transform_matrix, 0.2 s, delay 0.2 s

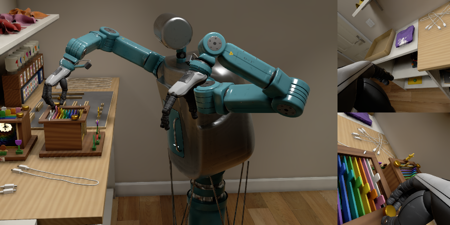R 584 -140 153, -1 -1 -100, 94 34 -1, 20, tips 16 30 124, 24 66 125, 6 65 125. L 297 469 246, 0 0 -100, -91 -42 0, 96, tips 15 12 123, 21 -106 124, 4 -106 125. Base. Camera 705 1598 638, -30 -91 -30, -95 31 1
right matrix: -0.341 0.940 -0.005 0.584 0.940 0.341 -0.005 -0.140 -0.003 -0.007 -1.000 0.153; gripper: 0.020; thumb: 0.016 0.030 0.124; index: 0.024 0.066 0.125; middle: 0.006 0.065 0.125
left matrix: 0.422 -0.906 -0.001 0.297 -0.906 -0.422 -0.002 0.469 0.001 0.002 -1.000 0.246; gripper: 0.096; thumb: 0.015 0.012 0.123; index: 0.021 -0.106 0.124; middle: 0.004 -0.106 0.125
base: 0.000 0.000 0.000

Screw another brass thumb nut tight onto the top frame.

right matrix: 0.135 0.991 -0.002 0.585 0.991 -0.135 0.001 -0.140 0.001 -0.002 -1.000 0.153; gripper: 0.002; thumb: 0.017 0.052 0.116; index: 0.022 0.055 0.122; middle: 0.006 0.055 0.121
left matrix: 0.422 -0.906 -0.002 0.297 -0.906 -0.422 -0.002 0.469 0.001 0.002 -1.000 0.246
